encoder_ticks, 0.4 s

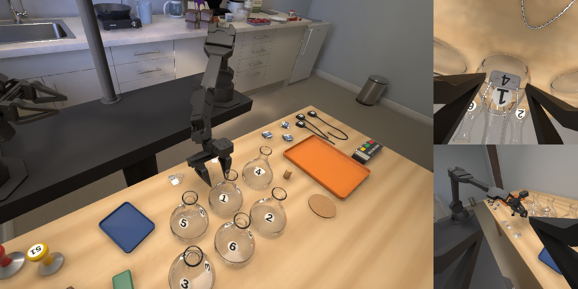R joints 51 -54 152 66 13 107, 207 -223 295, 44 87 -23, 90 -43 8, 66. L joints 52 36 81 -38 44 68, 481 75 62, 57 -4 -82, 11 99 3, 57. Camera 761 -245 591, -52 54 -67, 66 75 9
2627,1437,3778,2801,2196,3262,66,2638,2461,2969,1620,2552,2824,57

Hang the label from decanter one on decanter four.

2627,1437,3778,2801,2196,3262,66,2634,2478,2950,1620,2552,2820,50
